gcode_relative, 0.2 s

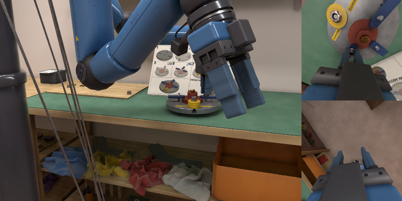R 195 -574 225, 14 -43 -89, -95 -31 0, 57. L 612 1 79, 0 0 -100, 14 99 0, 18. Base. Camera -117 -852 337, 46 85 -26, 88 -48 -1

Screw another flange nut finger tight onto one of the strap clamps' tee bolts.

T2 G91 G1 X0.1 Y0.1 Z0.0 A-0.3 B0.3 C-0.5 S0.2
